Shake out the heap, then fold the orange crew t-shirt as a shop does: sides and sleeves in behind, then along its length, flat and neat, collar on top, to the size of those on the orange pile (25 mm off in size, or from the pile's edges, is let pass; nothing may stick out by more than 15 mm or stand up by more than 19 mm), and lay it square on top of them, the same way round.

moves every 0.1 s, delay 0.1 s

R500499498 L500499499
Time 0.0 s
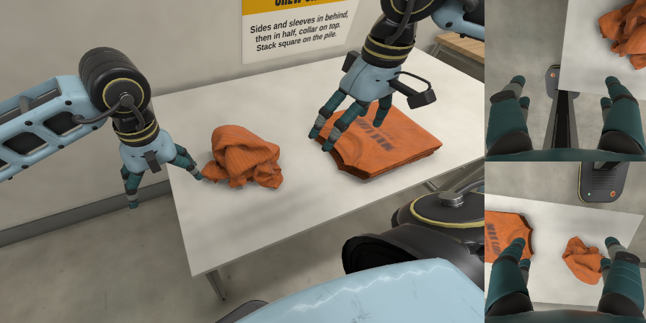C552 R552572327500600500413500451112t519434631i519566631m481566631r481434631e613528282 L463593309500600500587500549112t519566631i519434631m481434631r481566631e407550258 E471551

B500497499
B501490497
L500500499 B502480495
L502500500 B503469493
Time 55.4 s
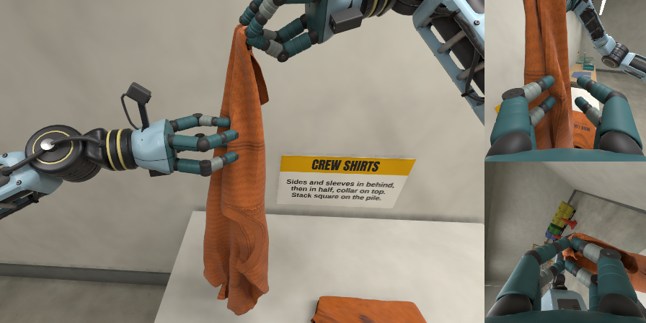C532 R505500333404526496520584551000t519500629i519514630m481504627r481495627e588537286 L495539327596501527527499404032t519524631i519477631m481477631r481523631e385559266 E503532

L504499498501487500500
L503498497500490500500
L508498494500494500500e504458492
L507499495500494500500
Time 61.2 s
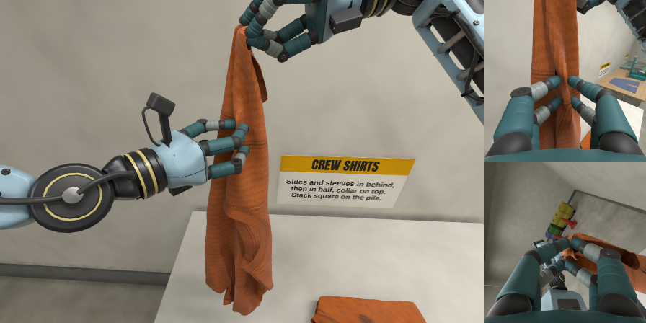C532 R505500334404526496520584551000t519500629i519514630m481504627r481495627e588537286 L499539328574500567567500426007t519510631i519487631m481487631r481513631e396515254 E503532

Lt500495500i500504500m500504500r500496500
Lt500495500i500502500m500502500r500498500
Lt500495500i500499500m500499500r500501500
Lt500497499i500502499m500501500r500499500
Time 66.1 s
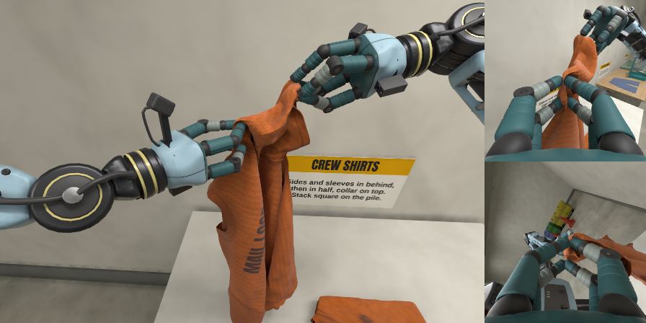C532 R524519333403526496520584551000t519500629i519514630m481504627r481495627e604550279 L499539328574500567567500426000t519505631i519489631m481492630r481508630e396515254 E503532

hold
hold
R501501497t500525482m500470476r500530478
R502502497t500514490i500469481m500480486r500520487
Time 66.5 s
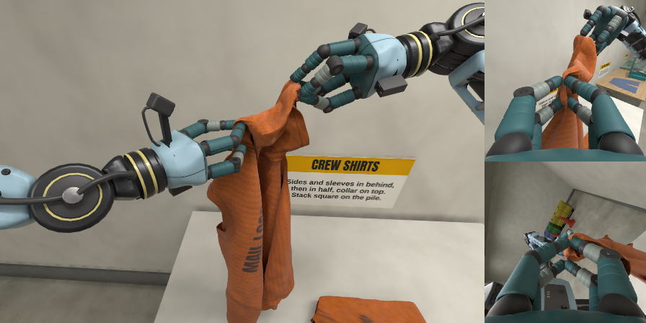C532 R524519333403526496520584551000t519500629i519514630m481504627r481495627e604550279 L499539328574500567567500426000t519505631i519489631m481492630r481508630e396515254 E503532

R503503497t500491500i500493496m500503500r500497500
R504503498t500478502i500512501m500521504r500480504
Rt500472502i500516501m500523504r500478504
Rt500477501i500518502
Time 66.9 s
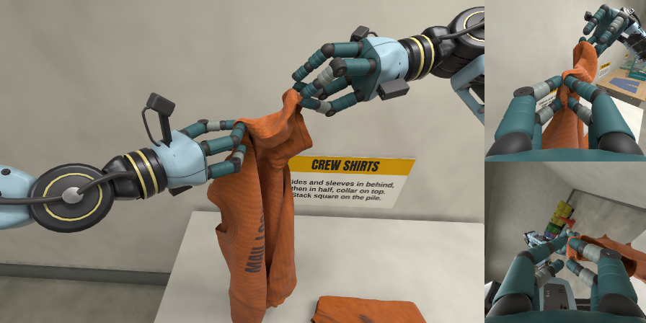C532 R525520333403526496520584551013t519486630i519516630m481513629r481486629e605551279 L499539328574500567567500426000t519505631i519489631m481492630r481508630e396515254 E503532

Rt500490500i500509501
Rt500498500
hold
Rt500501500
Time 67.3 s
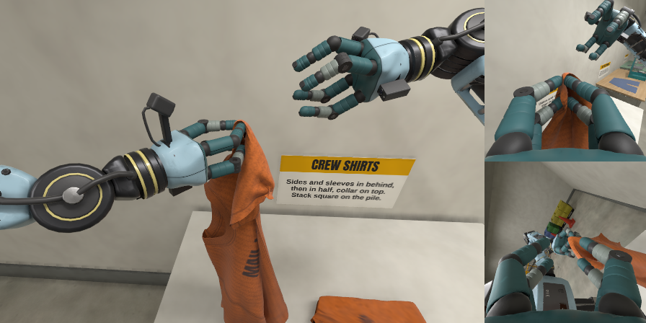C532 R526520333403526496520584551041t519471631i519529631m481527631r481473631e605551279 L499539328574500567567500426000t519505631i519489631m481492630r481508630e396515254 E503532

hold
hold
Ri500499500
hold
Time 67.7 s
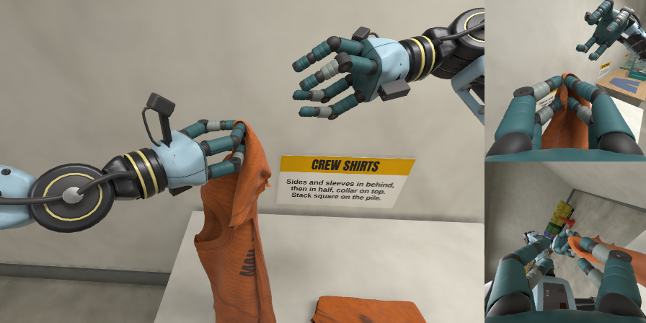C532 R526520333403526496520584551041t519471631i519529631m481528631r481472631e605551279 L499539328574500567567500426000t519505631i519489631m481492630r481508630e396515254 E503532

hold
hold
hold
hold
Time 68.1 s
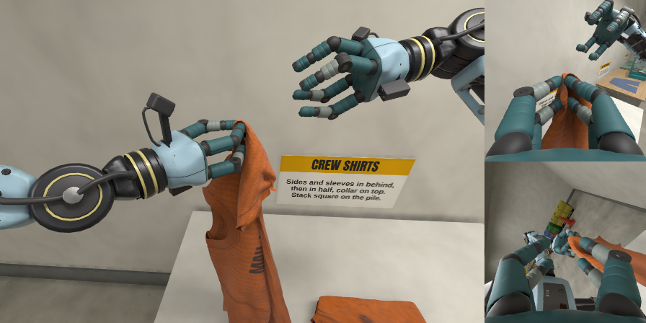C532 R526520333403526496520584551040t519471631i519528631m481528631r481472631e605551279 L499539328574500567567500426000t519505631i519489631m481492630r481508630e396515254 E503532

R505502496 L499497499498499499500e499502501
R512505495 L497494501496497498500e499501499
R521510492 L496490503492495496500e500498496
R529513490 L495487504489494494500e503494493
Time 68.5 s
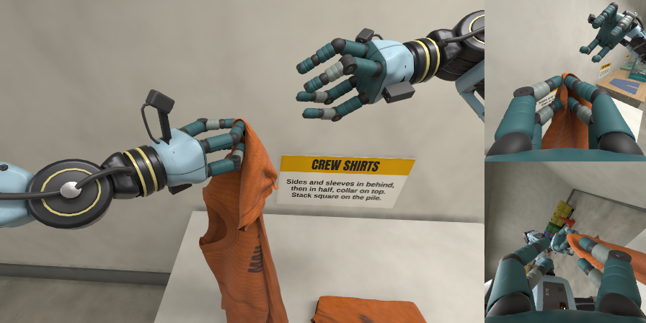C532 R528521332403526496520584551040t519471631i519528631m481528631r481472631e607552278 L499538329573501569569497427000t518505631i519489631m481492630r481508630e396515254 E503532

R533516489 L495485505486493493500e504491491
R534516489 L494484505485493493500e506489490
R531518490 L494484505485492493500e507487489
R527518491 L493485505485492493500e509486488
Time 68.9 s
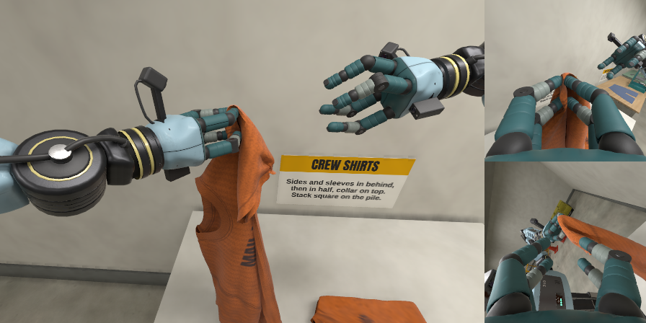C532 R538527329403526497520584551040t519471631i519528631m481528631r481472631e612555273 L497534331568507573573480434000t518504631i519489631m481492630r481507630e396513251 E503532

R521519492 L493485505485492493500e507489491
R516520492 L493486504486492493500e504494494
R510520493502500500500 L494485503487492492500e502497498
R505521494505500500500 L493487502488491491500e501499500
